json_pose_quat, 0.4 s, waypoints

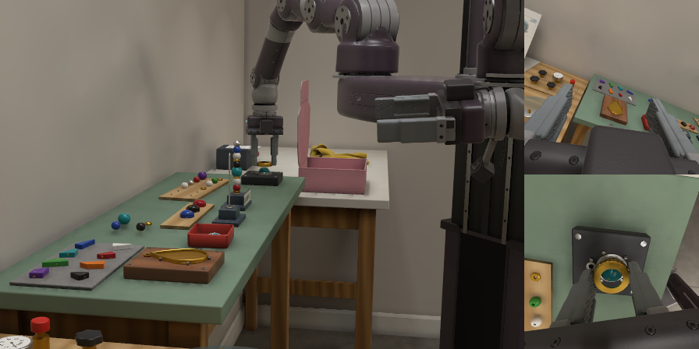R -17 -698 960, 0 1 -100, -92 40 1, 42. L 344 206 1161, 78 -63 -7, -60 -77 21, 94. Base. Camera 982 945 1245, -51 -84 -17, -86 52 1
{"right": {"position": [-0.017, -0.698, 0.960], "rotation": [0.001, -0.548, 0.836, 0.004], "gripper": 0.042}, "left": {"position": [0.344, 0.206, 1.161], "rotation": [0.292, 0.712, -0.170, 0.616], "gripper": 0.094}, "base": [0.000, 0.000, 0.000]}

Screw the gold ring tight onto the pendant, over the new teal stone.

{"right": {"position": [-0.016, -0.698, 0.949], "gripper": 0.032}}
